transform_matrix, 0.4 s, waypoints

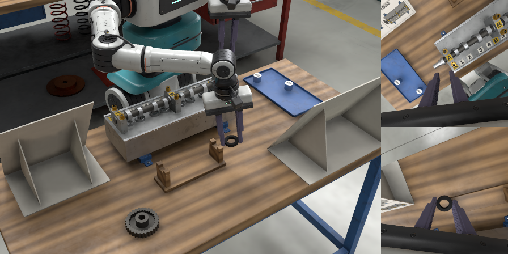R 565 -213 126, 7 12 -99, -61 -78 -13, 40. L 331 22 237, -1 -1 -100, -61 -80 1, 26. Base. Camera 1213 -1029 995, -55 55 -62, 71 71 0
right matrix: 0.793 -0.605 0.067 0.565 -0.609 -0.785 0.118 -0.213 -0.019 -0.134 -0.991 0.126; gripper: 0.040
left matrix: 0.795 -0.606 -0.005 0.331 -0.606 -0.795 -0.012 0.022 0.003 0.013 -1.000 0.237; gripper: 0.026
base: 0.000 0.000 0.000

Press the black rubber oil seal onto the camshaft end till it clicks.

right matrix: 0.871 -0.460 0.175 0.508 -0.487 -0.757 0.435 -0.128 -0.067 -0.464 -0.883 0.196; gripper: 0.000
left matrix: 0.986 -0.133 -0.097 0.374 -0.151 -0.966 -0.211 0.036 -0.066 0.223 -0.973 0.267; gripper: 0.058
base: 0.000 0.000 -0.001
